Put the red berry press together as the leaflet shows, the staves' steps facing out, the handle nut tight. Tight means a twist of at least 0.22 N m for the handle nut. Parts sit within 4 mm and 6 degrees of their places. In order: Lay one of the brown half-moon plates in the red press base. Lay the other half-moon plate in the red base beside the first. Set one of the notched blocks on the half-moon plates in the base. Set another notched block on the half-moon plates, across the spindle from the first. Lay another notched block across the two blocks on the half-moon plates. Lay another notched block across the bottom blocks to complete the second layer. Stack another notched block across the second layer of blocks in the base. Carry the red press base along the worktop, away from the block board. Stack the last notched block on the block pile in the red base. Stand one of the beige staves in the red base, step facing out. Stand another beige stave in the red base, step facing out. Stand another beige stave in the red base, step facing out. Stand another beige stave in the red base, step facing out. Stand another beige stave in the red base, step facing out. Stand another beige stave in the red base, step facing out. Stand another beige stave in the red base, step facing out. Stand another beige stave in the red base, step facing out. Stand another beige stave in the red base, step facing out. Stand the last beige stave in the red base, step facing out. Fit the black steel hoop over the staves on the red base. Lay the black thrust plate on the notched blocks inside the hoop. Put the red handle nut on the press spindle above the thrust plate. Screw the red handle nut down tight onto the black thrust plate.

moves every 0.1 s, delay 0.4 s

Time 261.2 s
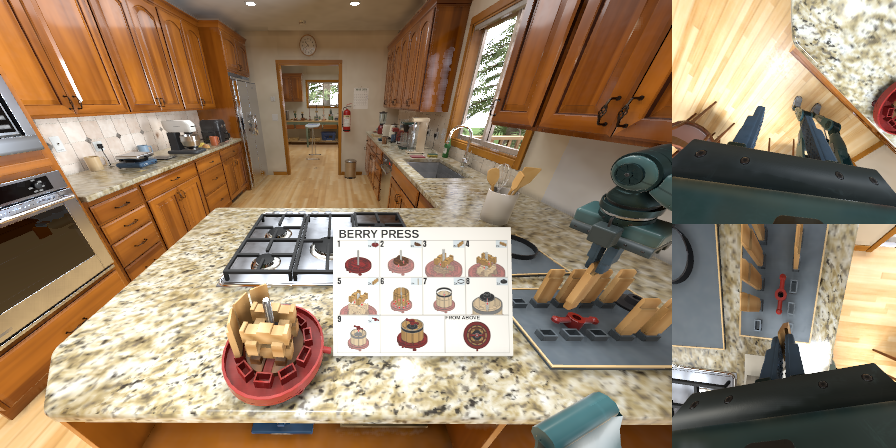C528 R627575336525596510536500407006e624550261 L367569273499600498590502544053e362540204

R434492497500455500500
R433494496500454501500
R433496495500454501500
R432499494499454501500
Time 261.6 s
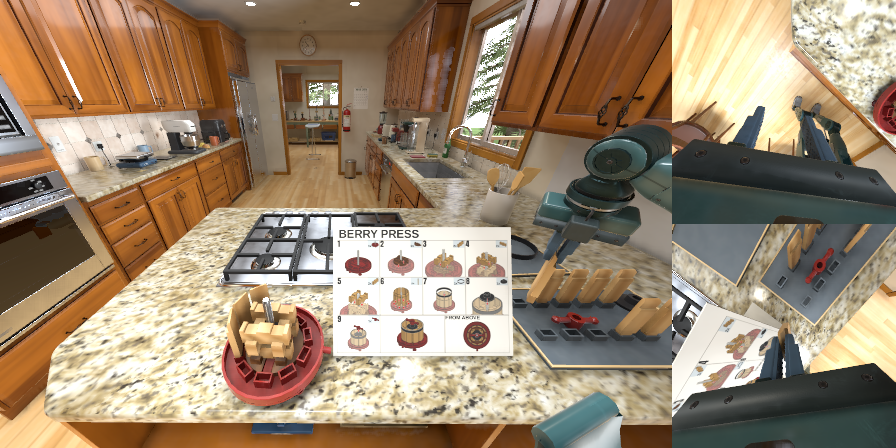C528 R597568335514596523585500447006e623548264 L367569273499600498590502544053e362540204

R432501493499454501500
R432502493500454501500
R434503494500456501500e482483532
R434505494500458501500e477481536
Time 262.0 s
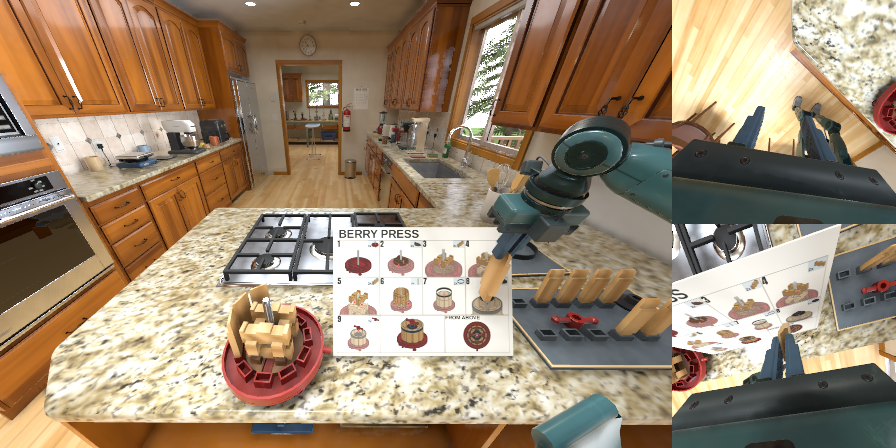C528 R572566334500596527600500503006e622545270 L367569273499600498590502544053e362540204

R435506495500460501500e472481538
R435508496500461500500
R435507499500464500500
R434507502500467501500
